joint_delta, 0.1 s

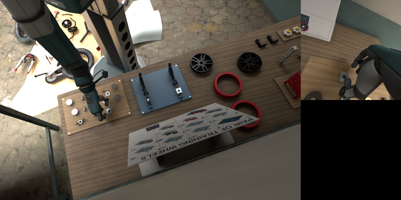R joints -50 67 113 -40 26, 358 401 31, -14 25 -96, 87 49 0, 19, tips 17 23 106, 17 71 107, 6 43 74. Torso joints 820. Base. Camera 417 752 825, -25 -25 -94, -55 83 -7

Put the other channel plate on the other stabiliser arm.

R497532474492502499t500500500i500500500m500501499 B500500500
